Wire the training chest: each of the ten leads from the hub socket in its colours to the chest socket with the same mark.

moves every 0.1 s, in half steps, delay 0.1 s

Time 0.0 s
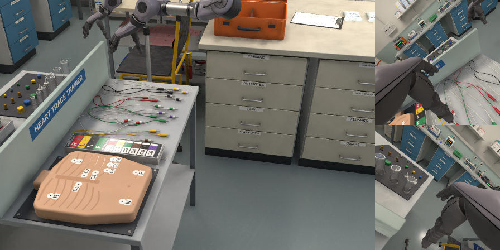C533 R377706765500600500402500518096t515488623i526605624m505606625r484606622l460602603e471621788 L434681667500600500598500482096t515512623i526395624m505394625r484394622l460398603e535623637

hold
Rm500498500
Rm500481499r501490501l500498501
Rm500456485r504458494l505476507
Rm500445462r505437467l511447495
Ri500499500m500459456r503449447l512440467
Rm500482469r501478457l507462454
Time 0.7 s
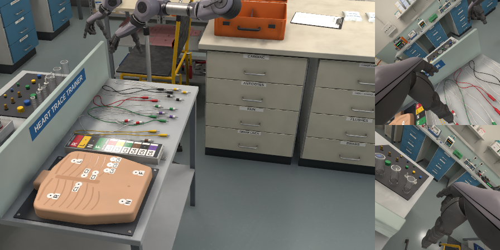C533 R377706765500600500402500518076t515488623i526605624m505553599r489550603l469560606e471621788 L434681667500600500598500482096t515512623i526395624m505394625r484394622l460398603e535623637

Rm500496487r500496479l501490466
Ri500501500m500499494r500499493l499502485
Ri500498501m500500496r500500495l500501494
R496496500500500502500i500497501m500500497l500500496
R490488503500500504500t500506502i499491503m500500498
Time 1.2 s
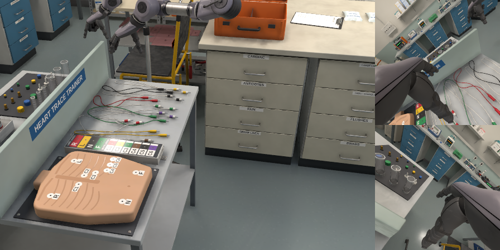C533 R377705765500600500402500518071t515488623i526604625m505543575r489539567l473538561e471621788 L434681667500600500598500482096t515512623i526395624m505394625r484394622l460398603e535623637

R478474505501502508500t500502500i500498500m500500499
R467460510499504512500t500504501i500499500
R455442513499504516500t500505500i500498499
R449430517499504518500t500513503i499490502m500500499r500500499l500500499
R449428515499504520500t500525502i498477502m500500497r500500497l500500497
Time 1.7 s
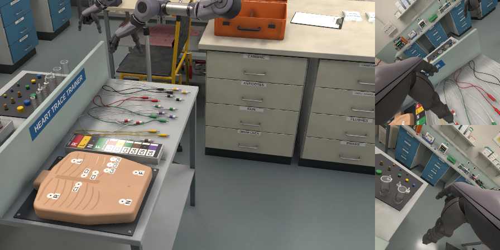C533 R369695768490599500403490520061t515495624i525597626m505543574r489540566l473538559e472622788 L434681667500600500598500482096t515512623i526395624m505394625r484394622l460398603e535623637

R455434515501504518500t500501499i500500499m500500501r500501500l500499500
R469450512501504514500t500495498i501506498m500500501r500500501l500500501
R478466507501504510500t500495499i501505499
R490484505t500496499i500502499
R496492500500500502500
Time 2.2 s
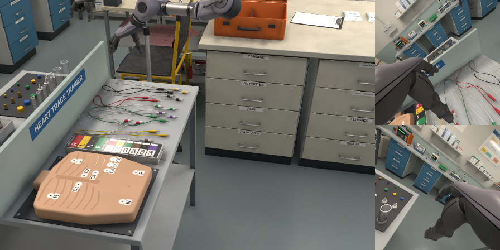C533 R359682771478597501405478523050t515502625i525591626m505543574r489540566l473538559e471621788 L434681667500600500598500482096t515512623i526395624m505394625r484394622l460398603e535623637

hold
Rt500499500
R500500500
B500502501
B500508505
B500516510
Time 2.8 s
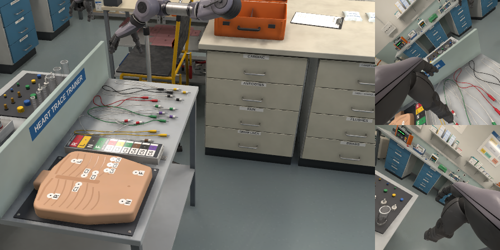C533 R359681771477597501405478523054t515499624i525593625m505543574r489540566l473538559e471621788 L434681667500600500598500482096t515512623i526395624m505394625r484394622l460398603e535623636

B499524515
B499532520
B499540525
B498547529
B498553533
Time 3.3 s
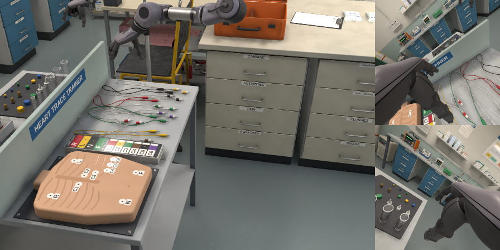C533 R356681747477597499404478517054t515499624i525593625m505543574r489540566l473538559e467621770 L437681648500600500599500488096t515512623i526395624m505394625r484394622l460398603e539623623

B497557536
B497563539
B497566541
B497569543
B496572545
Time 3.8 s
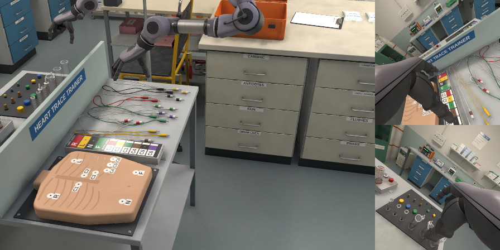C533 R354681692477597496403478504054t515499624i525593625m505543574r489540566l473538559e461621730 L448681604500600500600500502096t515512623i526395624m505394625r484394622l460398603e553623594

B496572545
B496573545
B496573546
B496571544
B496569543
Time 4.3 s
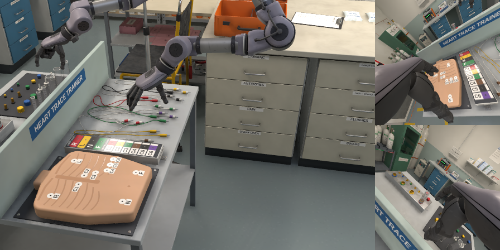C533 R363681624478597492403478488054t515499624i525593625m505543574r489540566l473538559e461621680 L470681554500600500598500518096t515512623i526395624m505394625r484394622l460398603e575623561

B497565541
B497560538
B497555534
B498550531
B498544527
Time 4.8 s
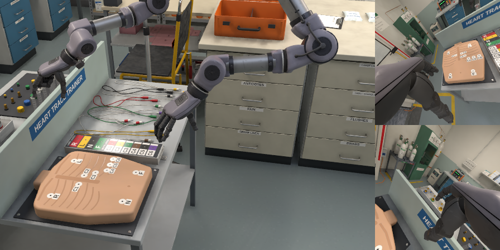C533 R379681568480597490406478474054t515499624i525593625m505543574r489540566l473538559e469621637 L496681513500600500595500533096t515512623i526395624m505394625r484394622l460398603e598623536

B499537523
B499530519
B500522514
B500514509
hold
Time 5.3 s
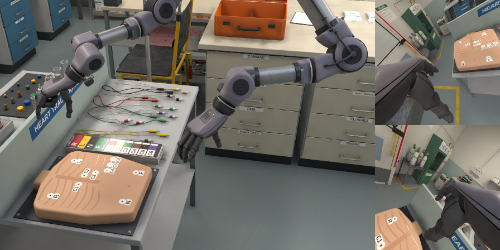C533 R392681538481597488408478467054t515499624i525593625m505543574r489540566l473538559e475621614 L512681493500600500592500540096t515512623i526395624m505394625r484394622l460398603e613623524

hold
hold
hold
hold
R495502508498502502500
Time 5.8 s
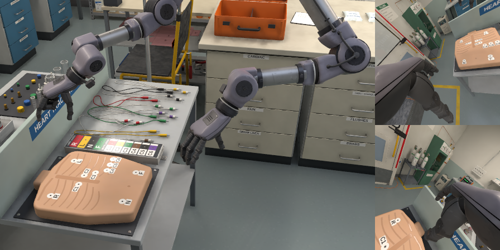C533 R393681536481597488409478466054t515499624i525593625m505543574r489540566l473538559e476621613 L513681492500600500591500541096t515512623i526395624m505394625r484394622l460398603e614623523

R487504519498506506500t500501500i500499500
R476510538497510512500
R465514552493514518500t500502500i500498500
R457516571492516525500
R451514583488518529500t500502500i500498500
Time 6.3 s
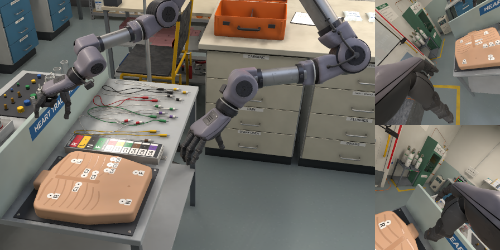C533 R388683543472595486409469473052t515500624i525592625m505543574r489540566l473538559e478625616 L513681492500600500591500541096t515512623i526395624m505394625r484394622l460398603e614623523

R454510591486514531500t500503500i500496500
R460508597486510533500t500510500i499490500m500500499r500500499l500500499
R470502598486502535500t500502499i500498498m500500501r500501500l500500501
R480498597486496535500t500506500i500495500m500500499l500499500
R492496597486488531500t501518498i499484498m500500498r500500498l500500498
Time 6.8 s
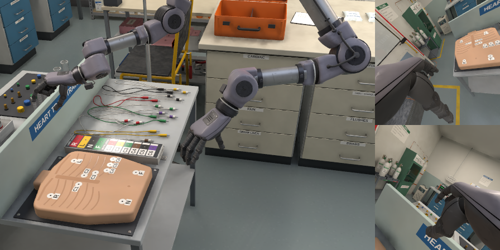C533 R376685566445581479419442487041t515508624i524584625m505543574r489540565l473538559e483635630 L513681492500600500591500541096t515512623i526395624m505394625r484394622l460398603e614623523

R502496590488482527500t500500496i500500496m500500501r500499500l500499500
R508498566493482516500t500497493i501504493m500500501l500500501
R512498535497488508500t500492493
R512500523498490504500t500504499i500496499m500500499r500501500l500501500
R512502523498490502500t500499499i500500499m500500501r500501501e501506542
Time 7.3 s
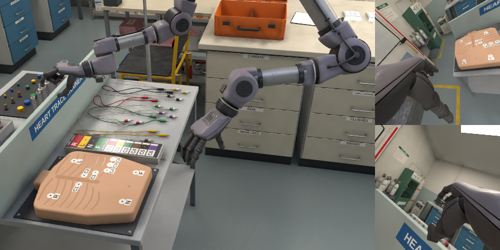C533 R376684585434567465434427483038t515510618i524583618m505543574r489540566l473537560e490642646 L513681492500600500591500541096t515512623i526395624m505394625r484394622l460398603e614623523

R510500523498488504500t500498499i500501499m500500501e504506536
R510498525498488504500e517508513
R520502529498484502500t500500498i500500497e531510508
R533504546500474498500t500502500i500498499m500500499
R546512559503468492500t500512499i499489498m500500498r500500498l500500499
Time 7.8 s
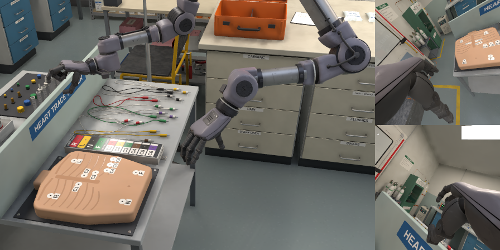C533 R379684591437564457439424477038t515510616i524582617m505543575r489540566l473538559e493644652 L513681492500600500591500541096t515512623i526395624m505394625r484394622l460398603e614623523

R550516561505466488500t500502496i500498496m500500499r500499500l500500501
R554518553507468484500t500501493i500498493m500500501l500500501
R552520553511470481500t500498493i500502495m500500501r500500501
R551520551513472479500t500502496i500499498
R552520553513474477500t500507499i499493498m500500499r500501498l500500499
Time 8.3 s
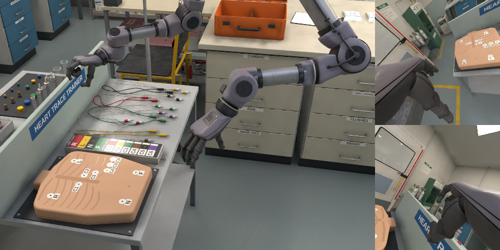C533 R394688605460573446440434455030t516515610i524577610m505543574r489540566l473538560e500646669 L513681492500600500591500541096t515512623i526395624m505394625r484394622l460398603e614623523

R552518553512476475500t500501500i500499500m500500501r500500499l500499500
R552516553514476473500t500503500i500499500m500500501
R548514553516478473500t500507498i499496499m500500498r500500499l500500499
R546512555518480473500t500501500i500499501m500500499r500500501l500501500
R548510557518482471500t500501500i500499500
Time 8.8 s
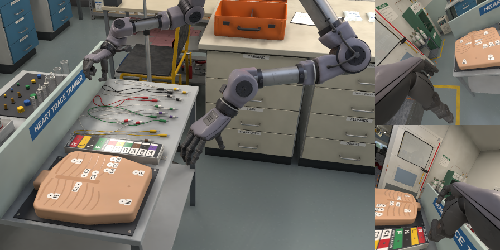C533 R408693619489586450439455435022t516521608i523573609m505543574r489540565l473537559e501643683 L513681492500600500591500541096t515512623i526395624m505394625r484394622l460398603e614623523

R548508559518484471500t500503500i499496499m500500499r500499500l500500499
R546504561518484471500t500499500i500499500m500500501r500500501l500499500
R544500559518484471500t500502500i500498501
R540494558518484471500t500505499i499495499m500501500r500500499l500500499
R540492562520484471500t500500501i500499500m500500501r500500499l500501500
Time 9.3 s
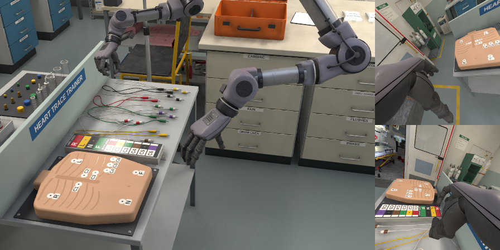C533 R422695635519592466442482421019t516523608i523570609m505543574r489540566l473537559e501639695 L513681492500600500591500541096t515512623i526395624m505394625r484394622l460398603e614623523

R538488558518484473500t500502500i500497500r500500499
R533486552517486477500t500501500i500497500m500499500
R525486540513490481500t501509497i499490496m500500497r500500498l500500498
R516490527507494488500t500501500i500499500m500501500r500500501l500499500
R507494512503496492500t500502500i500498500m500500501r500500501
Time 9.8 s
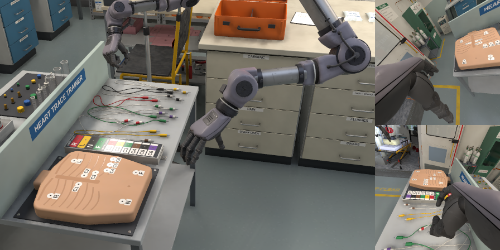C533 R432692650543589484451508413010t516528607i522563608m505543573r489540565l473538559e497633704 L513681492500600500591500541096t515512623i526395624m505394625r484394622l460398603e614623523

R502498504t499497502i500505503
hold
hold
hold
R500506500 L500506500
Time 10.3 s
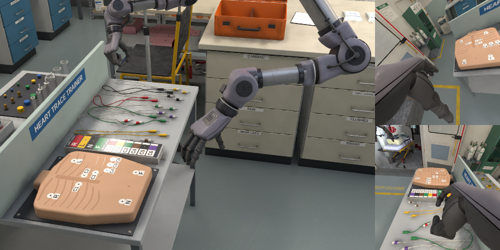C533 R433691652546587486453511412012t515527609i523565610m505543574r489540566l473537559e496632705 L513681492500600500591500541096t515512623i526395624m505394625r484394622l460398603e614623523

R500518500e500516500 L500518500e500518500
R500530500e500532502 L500530500e502530498
R500540500e500542502 L500542500e500542498
R500550500e502546498 L500550500e498548506
R500554500e502548494 L500554500e497552508
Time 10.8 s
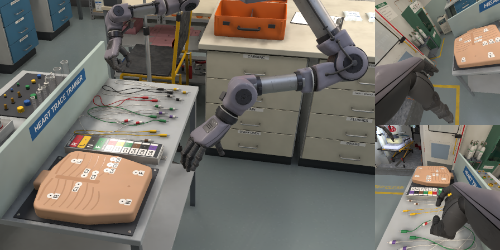C533 R433699652546588486453511412012t515527609i523565610m505543574r489540566l473537559e496638705 L513689492500600500591500541096t515512623i526395624m505394625r484394622l460398603e613629523

R500546500e500544498 L500546500e498546504
R500546500e500544498 L500546500e498544504
R500542500e500542500 L500542500e500542500
R500540500e500542502 L500540500e500540500
R500542500e500542502 L500542500e500542500
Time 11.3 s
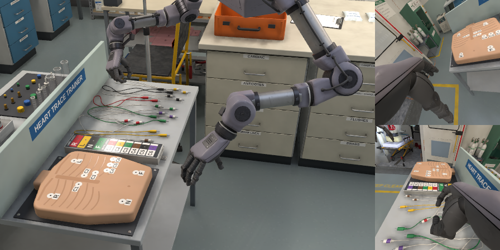C533 R433711652546587486453511412012t515527609i523565610m505543574r489540566l473537559e496650704 L513701492500600500591500541096t515512623i526395624m505394625r484394622l460398603e613641525

R500542500e500542500 L500542502e500542500
R500544500e500544500 L500542500e500542500
R500542500e500542502 L500540500e502542498
R500540500e500542502 L500540500e502540498
R500542500e500542502 L500544500e500542500
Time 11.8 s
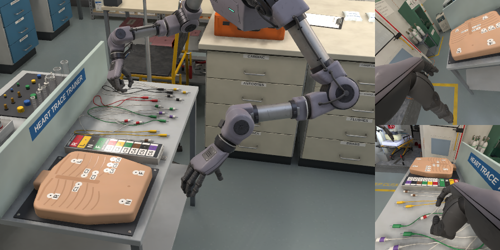C533 R433723652546587486453511412012t515527609i523565610m505543574r489540566l473537559e496661704 L513713492500600500591500541096t515512623i526395624m505394625r484394622l460398603e613652525

R500542500e500542502 L500542500e500542500
R500540500e500540502 L500540500e502540498
R500532500e500538506 L500532500e503534492
R500524500e501532508 L500524500e503526490
L500512500e503512492
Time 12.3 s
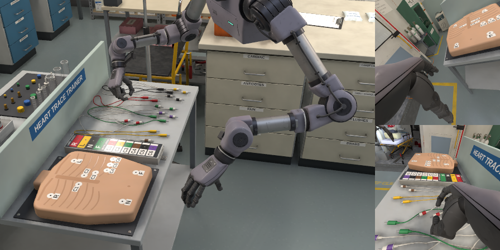C533 R433733652546588486453511412012t515527609i523565610m505543574r489540566l473537559e496672704 L513723492500600500591500541096t515512623i526395624m505394625r484394622l460398603e613663524

hold
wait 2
R500502500
L500500500
R501500508500498500500
R501498518500496500500
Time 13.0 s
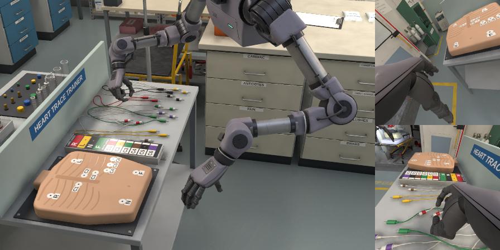C533 R433733652546588486453510412012t515527609i523565610m505543574r489540566l473537559e496674705 L513723492500600500591500541096t515512623i526395624m505394625r484394622l460398603e614665523

R502496538500492500500
R502496556500488500500
R503502576500484500500
R504510588500482500500
R504518594500480500500
